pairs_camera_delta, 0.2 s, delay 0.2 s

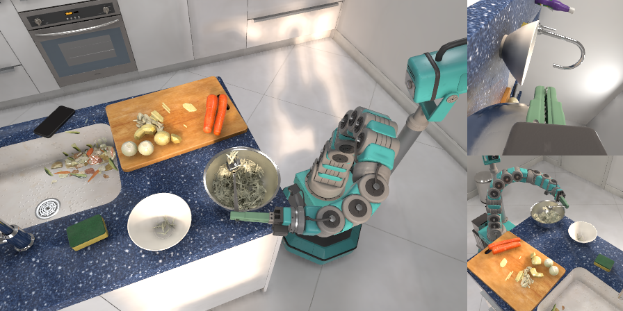R 3 155 798, -100 -6 3, 0 -45 -89, 1. Camera 1695, 0 -61 -79

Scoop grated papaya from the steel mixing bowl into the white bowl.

position x=+0 y=+0 z=+0 rotation rx=+0.1 ry=+0.0 rz=+0.0 grip=-1
